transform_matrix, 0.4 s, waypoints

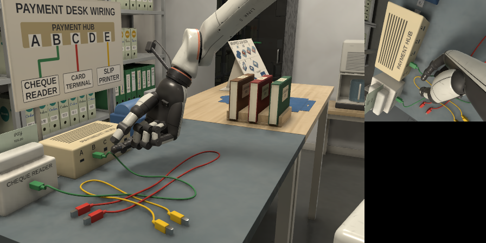R 662 251 960, 8 93 -35, 27 -36 -89, 1, tips 19 59 176, 30 99 178, 9 64 89, -14 61 79, -30 59 72. Base. Camera 21 728 1223, 65 -71 -27, -74 -68 0
matrix: 0.961 0.265 0.083 0.662 0.019 -0.360 0.933 0.251 0.277 -0.894 -0.351 0.960; gripper: 0.001; thumb: 0.019 0.059 0.176; index: 0.030 0.099 0.178; middle: 0.009 0.064 0.089; ring: -0.014 0.061 0.079; little: -0.030 0.059 0.072
base: 0.000 0.000 0.000

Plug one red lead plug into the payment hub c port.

matrix: 0.779 0.627 0.005 0.633 0.310 -0.393 0.866 0.276 0.545 -0.673 -0.500 0.953; gripper: 0.002; index: 0.029 0.099 0.178; ring: -0.015 0.062 0.079; little: -0.029 0.059 0.072
